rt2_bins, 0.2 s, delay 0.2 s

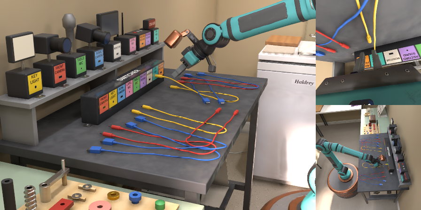R 662 -137 60, 69 -7 -72, 10 99 0, 21. Camera 211 1380 463, 31 -89 -32, -94 -33 1

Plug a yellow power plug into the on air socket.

0 129 134 119 128 128 128 206
